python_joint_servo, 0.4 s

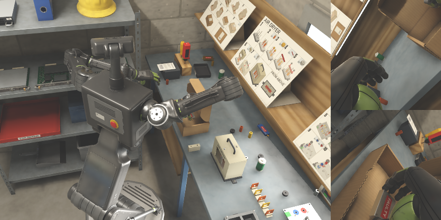R joints -52 136 23 137 18 -36 75, 390 -182 941, 24 -20 -95, 64 77 0, 53, tips 15 15 124, 21 80 125, 4 85 125, -12 76 122, -28 78 109. L joints 72 61 -91 129 20 -38 47, 459 117 972, 44 -11 -89, -59 71 -38, 65, tips 15 -7 124, 21 -87 125, 4 -87 125, -13 -87 122, -27 -89 109. Torso joints 453. Base. Camera -771 -728 2121, 64 38 -67, 55 -84 4
right.servo_j([-0.914, 2.379, 0.406, 2.400, 0.313, -0.635, 1.310])
right.gripper.move(0.053)
right.move_thumb(0.015, 0.015, 0.124)
right.move_index(0.021, 0.080, 0.125)
right.move_middle(0.004, 0.085, 0.125)
right.move_ring(-0.012, 0.076, 0.122)
right.move_little(-0.028, 0.078, 0.109)
left.servo_j([1.248, 1.062, -1.595, 2.257, 0.345, -0.667, 0.812])
left.gripper.move(0.065)
left.move_thumb(0.015, -0.007, 0.124)
left.move_index(0.021, -0.087, 0.125)
left.move_middle(0.004, -0.087, 0.125)
left.move_ring(-0.013, -0.087, 0.122)
left.move_little(-0.027, -0.089, 0.109)
torso.move(0.453)
base.move(0.000, 0.000, 0.000)

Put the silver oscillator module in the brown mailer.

right.servo_j([-1.151, 2.340, 0.446, 2.252, 0.150, -0.536, 1.379])
right.gripper.move(0.038)
right.move_thumb(0.016, 0.040, 0.119)
right.move_index(0.021, 0.066, 0.123)
right.move_middle(0.005, 0.073, 0.122)
left.servo_j([1.245, 1.063, -1.595, 2.258, 0.340, -0.666, 0.813])
left.move_thumb(0.015, -0.006, 0.124)
left.move_index(0.021, -0.086, 0.125)
left.move_middle(0.004, -0.086, 0.125)
torso.move(0.454)
